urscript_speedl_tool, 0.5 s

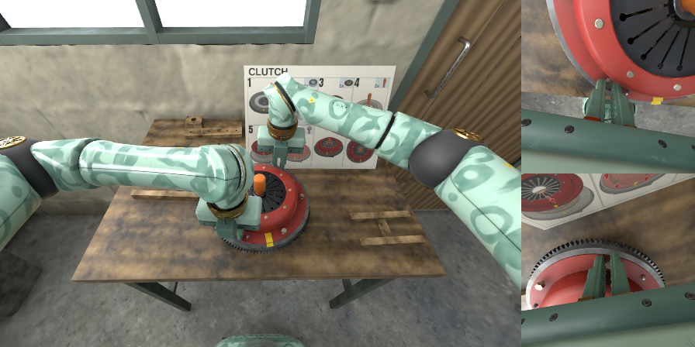R 50 433 390, 0 100 0, 100 0 -8, 9. L -55 434 192, 0 100 0, 99 0 -10, 9. Base. Head 0 50. Camera 514, 0 77 64, 100 0 0

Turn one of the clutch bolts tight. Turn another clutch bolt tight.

speedl(in_tool([-0.001, 0.003, 0.000, 0.00, -0.01, 0.63]), a=5) # right
rq_move(255) # right
speedl(in_tool([0.002, -0.004, -0.002, 0.00, 0.00, 0.66]), a=5) # left
rq_move(255) # left
set_base([0.000, 0.000, 0.000])
set_head([0.00, 0.00])
